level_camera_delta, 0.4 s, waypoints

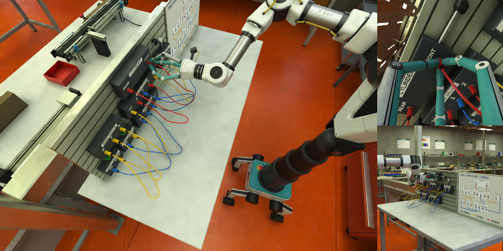R -147 568 624, -92 14 36, 13 99 -5, 6, tips 0 -8 197, 9 4 197, -9 5 197. Base. Camera 899, 2 87 49, 100 -2 0

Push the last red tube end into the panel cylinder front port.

R501501500500500500505t500497500i502501501m498502501
